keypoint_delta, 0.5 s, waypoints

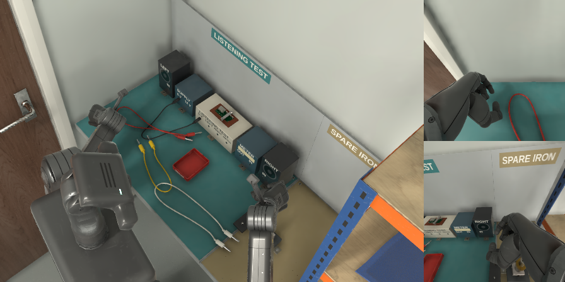R 223 1310 731, -29 77 57, 89 0 45, 10, tips 18 29 107, 18 65 108, 6 43 74, -10 40 66, -22 39 60. L -304 1470 1107, 22 88 43, 90 0 -44, 10, tips 17 -29 106, 17 -65 108, 7 -43 74, -10 -40 66, -21 -39 60. Base. Camera 2311, 4 82 57, 100 -5 0

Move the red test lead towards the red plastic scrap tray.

R500500500497501499505501503t500500499i500500500m500500501r500500500l501500501 L532534548480508498466508488t500500499i500499500m500500500l500500500 B500500500
